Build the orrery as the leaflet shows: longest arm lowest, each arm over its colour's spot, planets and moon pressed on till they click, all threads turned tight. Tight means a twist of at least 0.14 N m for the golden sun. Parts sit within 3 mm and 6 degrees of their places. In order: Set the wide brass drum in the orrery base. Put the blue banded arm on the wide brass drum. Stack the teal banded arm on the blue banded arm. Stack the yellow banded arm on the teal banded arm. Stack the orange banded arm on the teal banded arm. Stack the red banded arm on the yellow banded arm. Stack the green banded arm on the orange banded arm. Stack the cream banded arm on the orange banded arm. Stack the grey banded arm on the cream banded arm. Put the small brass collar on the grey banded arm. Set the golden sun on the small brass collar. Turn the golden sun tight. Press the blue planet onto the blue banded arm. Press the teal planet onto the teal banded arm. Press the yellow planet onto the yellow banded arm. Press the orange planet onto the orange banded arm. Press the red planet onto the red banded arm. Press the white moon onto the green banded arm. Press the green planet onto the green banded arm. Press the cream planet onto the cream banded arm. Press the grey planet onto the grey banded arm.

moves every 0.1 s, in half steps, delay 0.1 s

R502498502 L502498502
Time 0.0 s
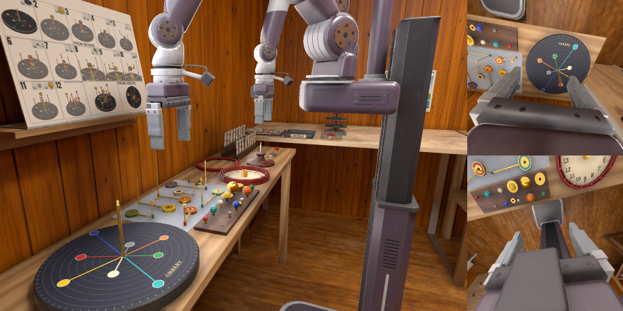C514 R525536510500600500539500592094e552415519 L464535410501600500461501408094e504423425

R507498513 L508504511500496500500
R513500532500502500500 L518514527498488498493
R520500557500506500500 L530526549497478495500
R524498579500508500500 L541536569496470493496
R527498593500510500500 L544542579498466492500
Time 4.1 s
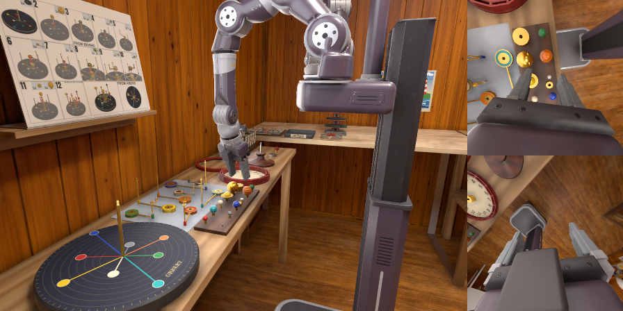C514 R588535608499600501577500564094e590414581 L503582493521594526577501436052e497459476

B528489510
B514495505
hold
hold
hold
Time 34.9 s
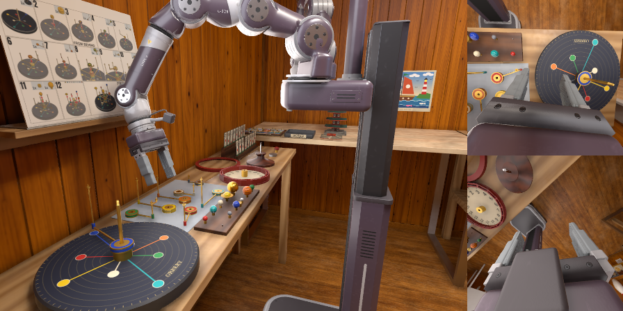C514 R576536616500600500576500565094e579414589 L452565433536591480452500412062e472455448

L523510544502462500500
L521508545502462502500
L521510545502462502500
L521510543500462500500
L521510543500462500497
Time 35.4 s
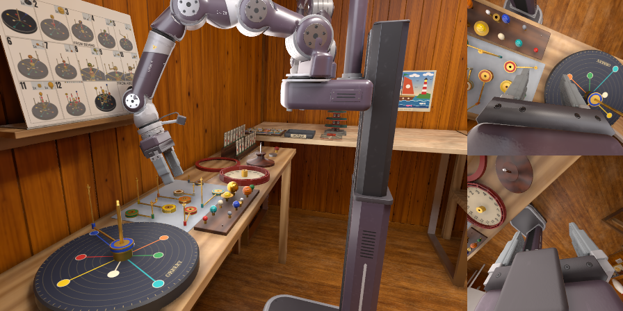C514 R576536616500600500576500565094e579414589 L458568446540591494486500401062e471456451

L521508545502462500497
L521508545502462500500
L521510543502462502500
L521510543502462502500
L519510543502462500500
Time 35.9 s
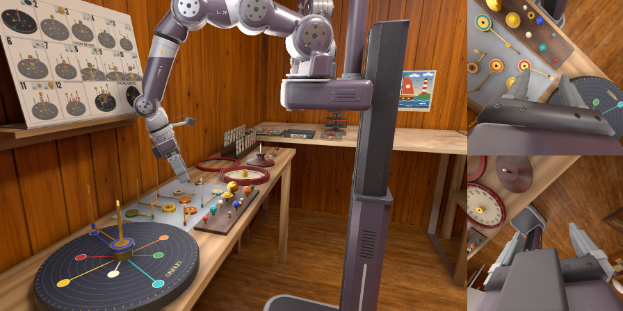C514 R576536616500600500576500565094e579414589 L463571458540591509522500403059e471456453

L519510545502462500500
L517508545500462500500
L519508543500462500500
L519510543502462502500
L519510543502462502500
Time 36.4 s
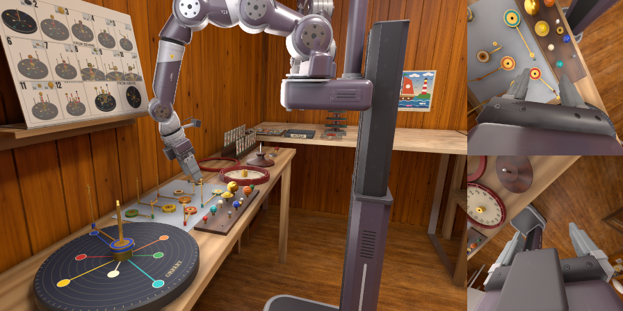C514 R576536616500600500576500565094e579414589 L468574471534591522556499417059e472456457

L519508541502464502500
L519508541502464500500
L517510544500462500500
L517510544500462502500
L519510543502462502500
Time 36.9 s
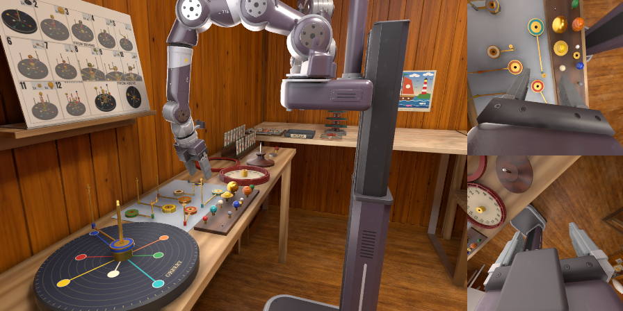C514 R576536616500600500576500565094e579414589 L472577483524592532581499442059e473456462

L517508542502462500500
L516508540502462500500
Re500500498 L516510540500462502500e511506533
L517510542500462502500
L519510541502462500500
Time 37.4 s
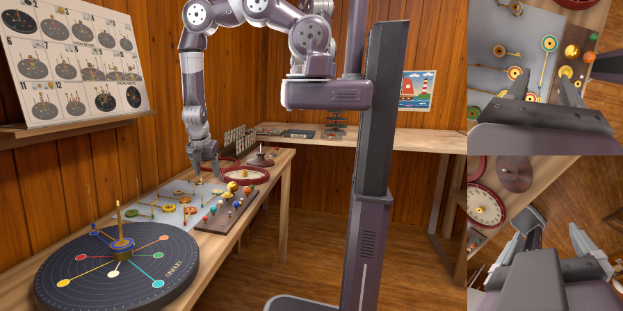C514 R576536616500600500576500565094e579414589 L477580494510592539597500474059e476458469

L519508541502462500500
L516508540502462502500
L516508540502462502500
L516510540500462500500
L516514540500462500500
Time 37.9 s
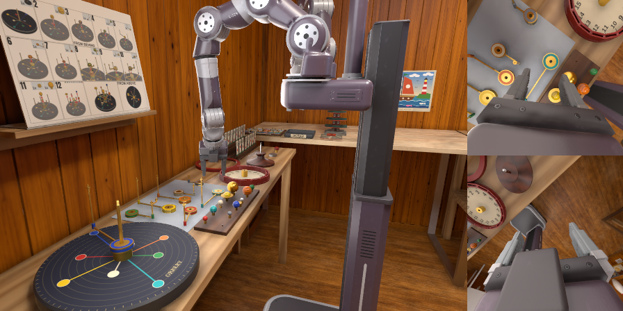C514 R576536616500600500576500565094e579414589 L481583506496591540600500510059e483461480

L516524538500462500500
L516538538502464502500
L512548528502472502500
L507550515500484500500
L505538503500492500500
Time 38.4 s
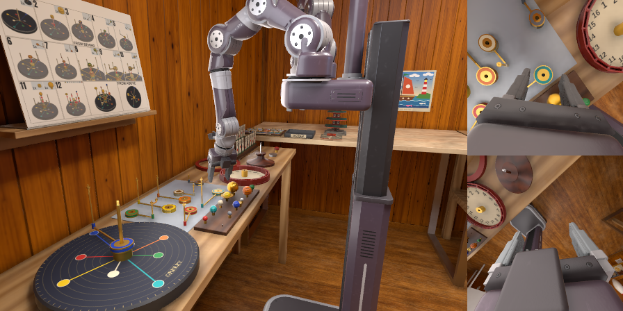C514 R576536616500600500576500565094e579414589 L485593516484591537592500539059e492470494

L502516498
hold
hold
hold
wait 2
L499500496
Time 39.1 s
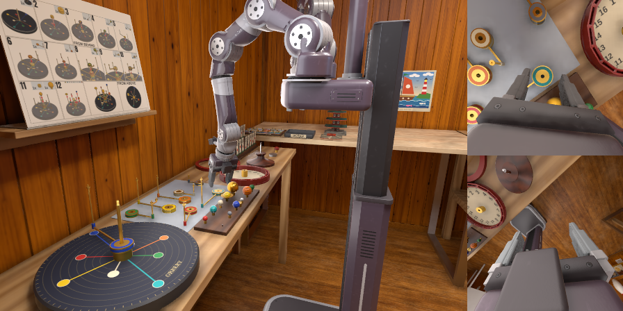C514 R576536616500600500576500565094e579414589 L485597516483591537591500541059e493475496

hold
hold
hold
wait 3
L497512496
L495526495
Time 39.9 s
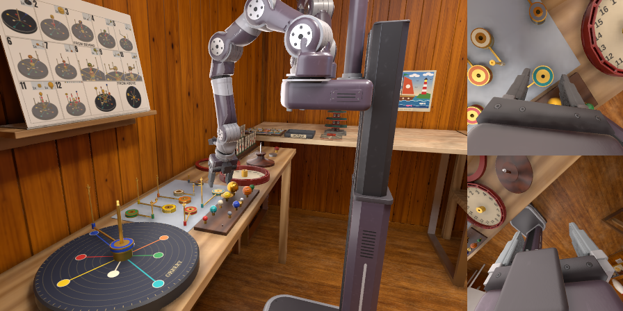C514 R576536616500600500576500565094e579414589 L485597516483591537591500541059e493475495

L497532496e492534502
L500530498
L502518498
L500506498
L502502498
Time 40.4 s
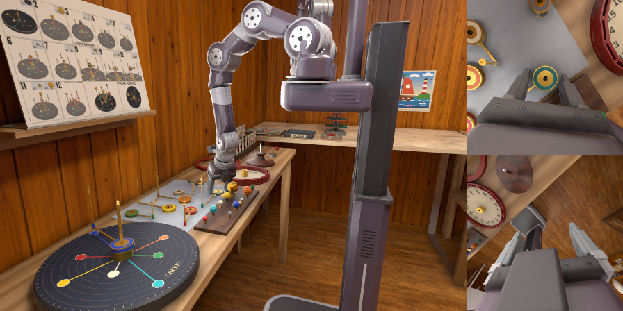C514 R576536616500600500576500565094e579414588 L484604516483591537591500541059e491482495

hold
L502498498500500500460
L502498498500500500460
L502498498500500500460
L502500498500502500490
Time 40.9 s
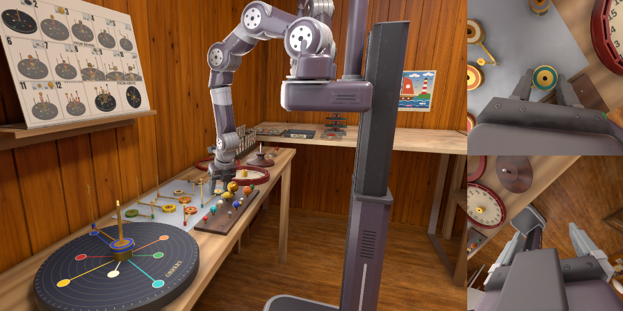C514 R576536616500600500576500565094e579414588 L484605516483591537591500541048e491482495

L502496498500500500490
L502482498500498500490
L499464496500496500500
L496456491500494500500
L494454481500490500500
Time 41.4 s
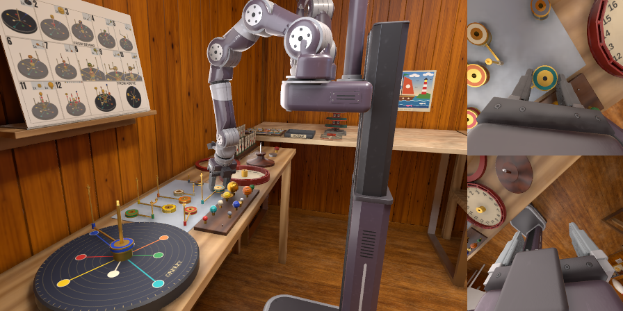C514 R576536616500600500576500565094e579415588 L484600515483592536590500543048e491479495

L483458458500484502500
L472464432500480500500
L465466415500476500500
L459466408500474500500
L459468406500474500500
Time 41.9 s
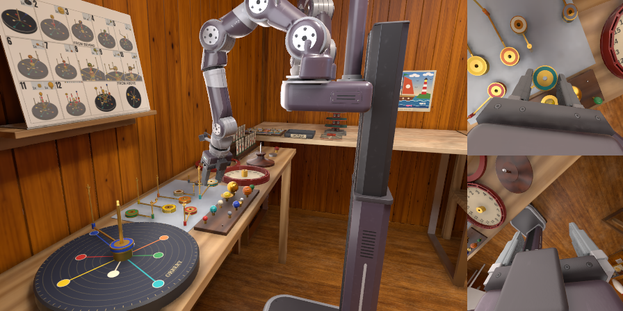C514 R576536616500600500576500565094e579414588 L477589500476591533581500558048e487468484

L461468406500474500500
L461466406498474500500
L461466406498474502500
L461466406498474500500
L460466404498474500500
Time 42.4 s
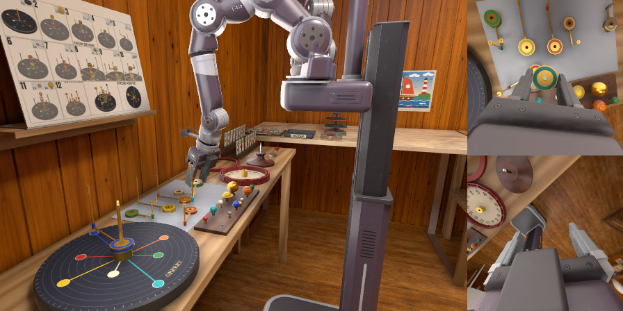C514 R576536616500600500576500565094e579415588 L466581475469591527565500576048e482460461

L460466404498474500500
L458466404500474500500
L459466406500474500500
L461466406498474500500
L460466404498474500500
